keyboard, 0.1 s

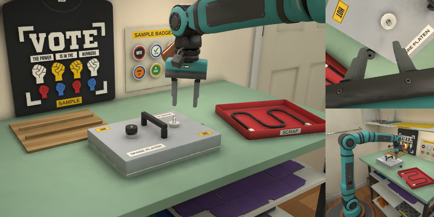R 68 323 957, -1 100 0, -99 -1 13, 47. Camera 432, 1 34 94, 100 -2 0

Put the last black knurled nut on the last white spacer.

> d7 f8 w7 e4
